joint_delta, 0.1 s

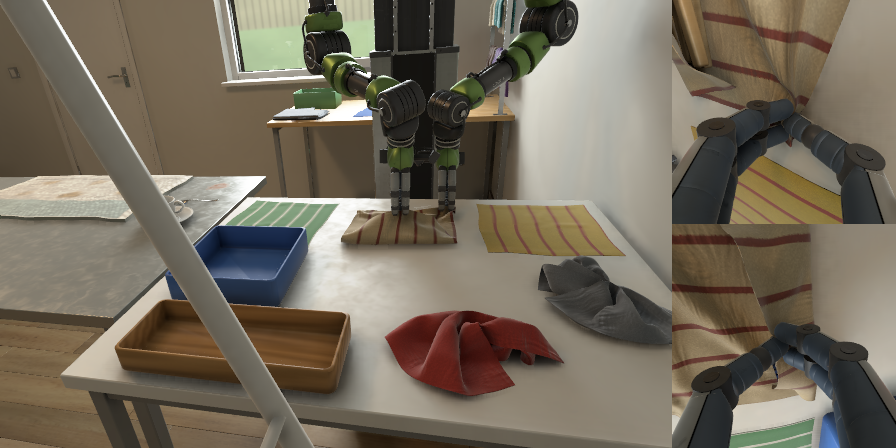R joints -37 -4 85 14 -103 35, 339 -16 72, 24 0 -97, 97 6 24, 0, tips 0 -5 145, 12 1 147, -12 6 147. L joints -52 -27 96 9 -77 48, 225 92 31, 47 0 -89, -88 3 -47, 0, tips 0 8 144, 12 -1 145, -12 -2 145. Torso joints 810. Base. Camera 1228 40 451, -88 -21 -42, -19 98 -7

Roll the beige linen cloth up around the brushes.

R480479513488537514501t500526484i500480489m500479489 Lt500478487i500517490m500517491 B500500500
